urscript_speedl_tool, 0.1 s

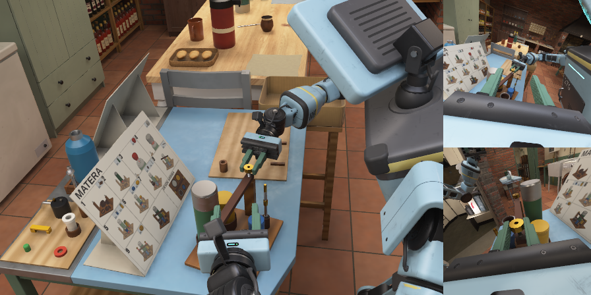R 22 719 931, -43 16 -89, -90 0 44, 26. L -14 525 553, 5 7 100, 100 -5 -5, 57. Base. Camera 909, -4 57 82, 100 8 0

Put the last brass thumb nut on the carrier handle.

speedl(in_tool([-0.015, -0.003, -0.006, 0.00, 0.00, 0.00]), a=5) # right
rq_move(219) # right
speedl(in_tool([0.000, 0.000, 0.000, 0.00, 0.00, 0.00]), a=5) # left
rq_move(123) # left
set_base([0.000, 0.000, 0.00])
